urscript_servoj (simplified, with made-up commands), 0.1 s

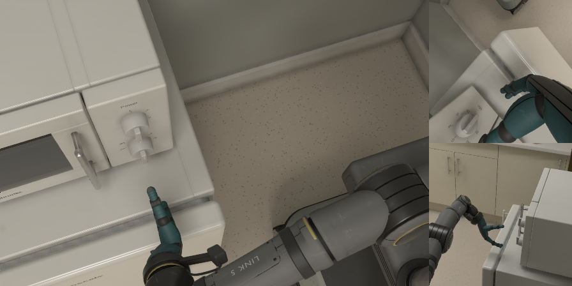R joints -91 63 11 44 -60 90 -75, 191 528 99, 100 -1 -1, -1 -9 -100, 81, tips 13 -10 103, 18 89 104, 3 90 105. Torso joints 499. Camera -46 544 990, 31 -14 -94, -33 -94 3
servoj([-1.5941, 1.0930, 0.1843, 0.7745, -1.0539, 1.5788, -1.3127])
rq_move(0)
set_thumb([0.013, -0.010, 0.103])
set_index([0.018, 0.089, 0.104])
set_middle([0.003, 0.090, 0.105])
set_torso([0.499])

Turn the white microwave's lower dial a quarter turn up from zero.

servoj([-1.6007, 1.1175, 0.1812, 0.7532, -1.0589, 1.6009, -1.3497])
